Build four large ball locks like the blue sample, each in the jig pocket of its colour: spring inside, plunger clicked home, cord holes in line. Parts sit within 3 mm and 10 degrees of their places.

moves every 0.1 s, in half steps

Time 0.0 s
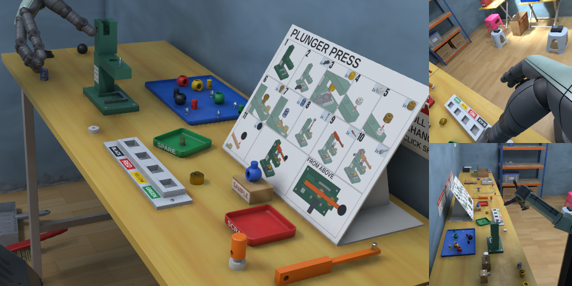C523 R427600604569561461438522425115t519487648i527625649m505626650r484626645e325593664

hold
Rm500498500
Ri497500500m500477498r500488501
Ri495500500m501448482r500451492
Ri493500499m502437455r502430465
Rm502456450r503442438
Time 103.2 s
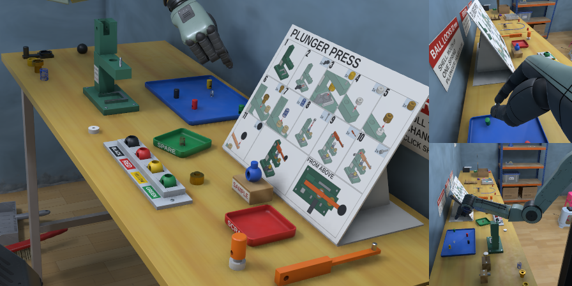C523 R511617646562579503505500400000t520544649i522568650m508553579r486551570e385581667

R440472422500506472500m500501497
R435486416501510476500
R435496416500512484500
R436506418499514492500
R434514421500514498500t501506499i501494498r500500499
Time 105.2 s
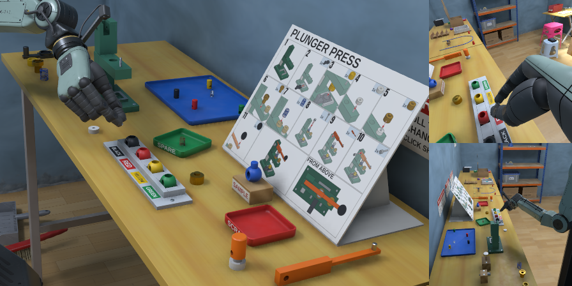C523 R457628574567573488482500402000t520544649i522569650m509554577r486551568e347592655

Rm500499504r500499504
R504502499r500499503
R512506498
R525512494
R543520492
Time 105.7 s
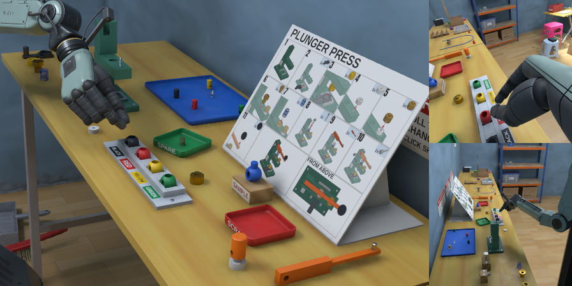C523 R460630573567573487482500402000t520544649i522569650m509553581r486550572e350592654

R551528491
R543536492m500500501r500500501
R527536494
R510528499
R500516500
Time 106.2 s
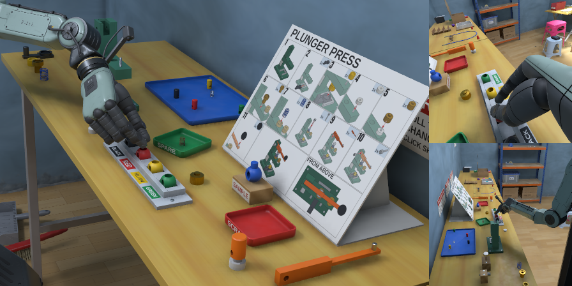C523 R470638571567573487482500402000t520544649i522569650m509553582r486550573e359590650

R494508503
R494502501501500506500
R500500500503500518500
R510498499506500529500
R514500498507500533500
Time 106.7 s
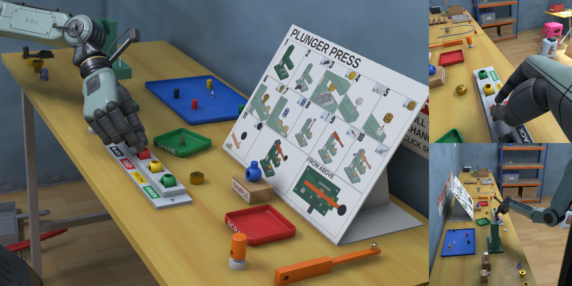C523 R469640572558581489482500402000t520544649i522569650m509553582r486550573e362589648

R512498498506500529500
hold
R500498500501500506500
hold
hold
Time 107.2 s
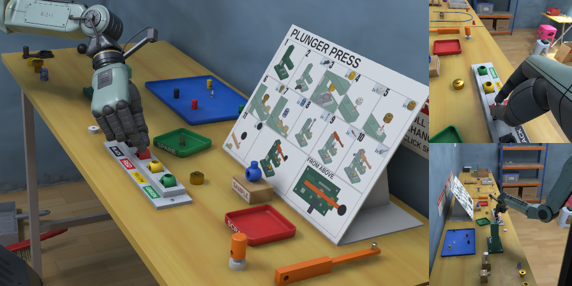C523 R470640571546588491482500402000t521544649i522569650m509553582r486550573e369587646

hold
Rt500503500
Rt500501500i500499500
Rt500500499i500501500
Rt500500499
